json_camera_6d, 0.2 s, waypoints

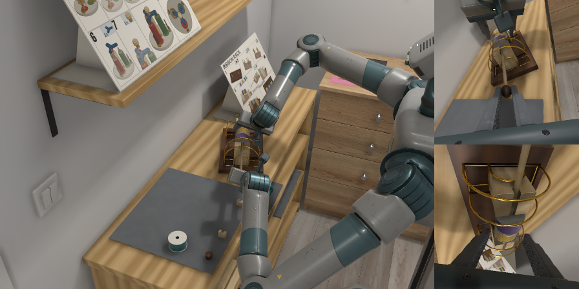R 109 -51 1754, -21 18 96, -94 -32 -15, 72. L 83 106 1572, -12 -5 99, 94 32 13, 21. Base. Camera 1894, 0 -82 -57
{"right": {"position": [0.109, -0.051, 1.754], "rotation": [-0.280, 0.929, -0.241, -0.936, -0.321, -0.148], "gripper": 0.072}, "left": {"position": [0.083, 0.106, 1.572], "rotation": [0.326, -0.945, -0.006, 0.937, 0.323, 0.131], "gripper": 0.021}, "base": [0.000, 0.000, 0.000]}

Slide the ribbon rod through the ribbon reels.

{"right": {"position": [0.086, -0.060, 1.662], "rotation": [-0.253, 0.855, -0.452, -0.937, -0.334, -0.107], "gripper": 0.084}, "left": {"position": [0.083, 0.105, 1.572], "rotation": [0.327, -0.945, -0.007, 0.937, 0.323, 0.133], "gripper": 0.000}, "base": [0.000, 0.000, 0.000]}
